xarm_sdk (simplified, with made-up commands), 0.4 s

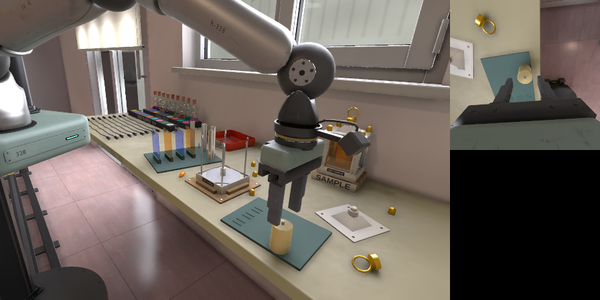R 731 -30 825, 0 0 -100, -53 -85 0, 51. Base. Camera 715 -400 1052, -23 91 -33, 96 26 5
arm.set_servo_cartesian([731.1, -29.6, 824.8, -179.9, -0.1, -31.9])
arm.set_gripper_position(394)
base.move(0.0, 0.0, 0.0)

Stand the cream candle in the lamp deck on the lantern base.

arm.set_servo_cartesian([730.8, -28.8, 793.3, -179.9, -0.1, -31.9])
base.move(-0.1, 0.1, 0.0)
